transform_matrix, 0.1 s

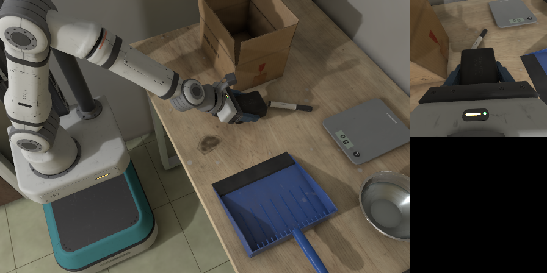R 270 578 67, 7 81 -58, 100 -9 0, 75. Camera 769 201 868, -49 23 -84, 43 90 0
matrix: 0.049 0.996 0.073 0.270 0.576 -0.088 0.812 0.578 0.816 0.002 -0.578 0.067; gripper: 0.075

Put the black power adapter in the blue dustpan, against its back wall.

matrix: 0.140 0.972 0.190 0.296 0.586 -0.236 0.776 0.565 0.799 0.003 -0.602 0.076; gripper: 0.065
